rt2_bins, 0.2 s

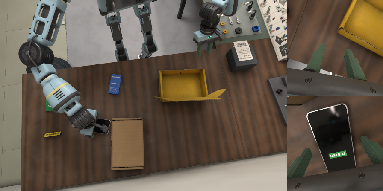R 575 -374 31, 0 0 -100, 88 -47 0, 100. L 424 256 131, 43 -2 -90, -2 -100 1, 40. Base. Camera 761 -188 1008, -25 9 -96, 33 95 1

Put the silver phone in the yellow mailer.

0 127 126 125 126 129 128 22 128 128 128 128 128 128 163 128 128 128
